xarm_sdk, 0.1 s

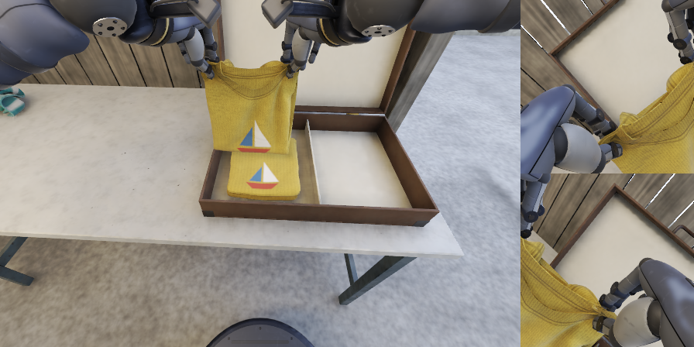R 559 -56 307, 37 14 -92, 89 23 39, 3, tips 16 36 124, 22 54 127, 7 54 128, -13 47 122, -28 49 109. L 556 95 307, 37 -14 -92, -89 23 -39, 2, tips 16 -35 125, 22 -52 126, 8 -52 127, -12 -48 122, -28 -49 109. Base. Head 0 49. Camera 128 1 485, 66 0 -75, 0 -100 0
right.set_servo_cartesian([559.0, -56.2, 306.7, 156.8, -2.0, 105.3])
right.set_gripper_position(31)
right.move_thumb(16.1, 35.5, 124.3)
right.move_index(21.9, 53.6, 126.6)
right.move_middle(7.3, 54.4, 127.9)
right.move_ring(-12.8, 47.0, 121.9)
right.move_little(-27.9, 48.9, 108.7)
left.set_servo_cartesian([556.2, 95.3, 307.3, -156.8, -2.1, -105.2])
left.set_gripper_position(19)
left.move_thumb(16.4, -35.2, 124.7)
left.move_index(22.1, -52.5, 126.3)
left.move_middle(7.6, -52.4, 126.7)
left.move_ring(-12.5, -47.6, 122.0)
left.move_little(-27.9, -49.1, 109.3)
base.move(0.0, 0.0, 0.0)
head.move(-0.1, 48.7)

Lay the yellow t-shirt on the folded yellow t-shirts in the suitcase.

right.set_servo_cartesian([558.1, -58.3, 307.6, 156.7, -2.2, 105.5])
right.set_gripper_position(0)
right.move_thumb(20.4, 77.1, 101.5)
right.move_index(18.0, 25.5, 112.6)
right.move_middle(4.8, 37.7, 118.4)
right.move_ring(-12.8, 47.7, 121.8)
right.move_little(-27.9, 49.3, 109.2)
left.set_servo_cartesian([556.3, 93.2, 308.2, -156.8, -2.0, -105.1])
left.set_gripper_position(0)
left.move_thumb(20.7, -77.5, 101.5)
left.move_index(17.7, -25.3, 112.4)
left.move_middle(4.7, -37.9, 118.7)
left.move_ring(-12.4, -48.2, 121.9)
left.move_little(-27.8, -49.3, 109.3)
base.move(0.0, 0.0, 0.7)
